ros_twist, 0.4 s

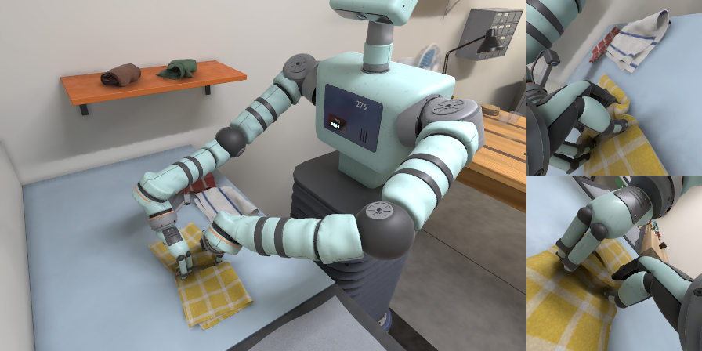R 578 -24 812, 0 4 -100, 0 100 4, 7, tips 14 33 102, 18 51 104, 3 54 104. L 499 -19 814, 0 -5 -100, 0 100 -5, 22, tips 12 -22 104, 18 -57 105, 3 -57 106. Base. Camera 731 502 1414, -49 -69 -53, -82 57 3

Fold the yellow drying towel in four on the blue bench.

right_twist: {linear: {x: 0.000, y: 0.000, z: 0.000}, angular: {x: 0.00, y: 0.00, z: 0.00}}
right_gripper: {position: 0.005}
right_thumb: {thumb_x: 0.001, thumb_y: 0.001, thumb_z: 0.001}
right_index: {index_x: 0.000, index_y: -0.003, index_z: 0.000}
right_middle: {middle_x: 0.000, middle_y: -0.002, middle_z: 0.001}
left_twist: {linear: {x: 0.000, y: 0.000, z: 0.000}, angular: {x: 0.00, y: 0.00, z: 0.00}}
left_gripper: {position: 0.000}
left_thumb: {thumb_x: 0.004, thumb_y: -0.050, thumb_z: -0.014}
left_index: {index_x: -0.003, index_y: 0.028, index_z: -0.009}
left_middle: {middle_x: 0.000, middle_y: 0.014, middle_z: -0.006}
cmd_vel: {linear: {x: 0.000, y: 0.000}, angular: {z: 0.000}}
